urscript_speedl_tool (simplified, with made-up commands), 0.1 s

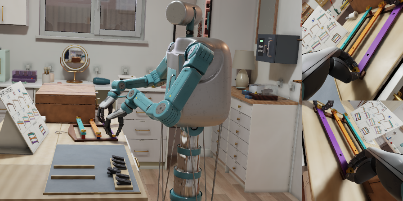R -237 494 2338, 1 100 0, -72 0 -70, 16, tips 14 31 124, 24 60 125, 7 63 125. L -160 492 2029, -1 100 -1, 99 1 -11, 16, tips 16 -32 124, 24 -62 125, 6 -62 125. Base. Camera 530, 1 15 99, 100 -5 0

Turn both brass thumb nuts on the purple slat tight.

right: speedl(in_tool([-0.003, 0.002, 0.001, -0.02, 0.02, 1.86]), a=5)
right: rq_move(253)
right: set_thumb([0.010, -0.007, 0.009])
right: set_index([0.000, 0.000, 0.000])
right: set_middle([0.000, 0.000, 0.000])
left: speedl(in_tool([0.000, 0.000, 0.000, 0.01, 0.07, 1.90]), a=5)
left: rq_move(253)
left: set_thumb([0.000, 0.000, 0.000])
left: set_index([0.000, 0.000, 0.000])
left: set_middle([0.000, 0.000, 0.000])
set_base([0.000, 0.000, 0.00])
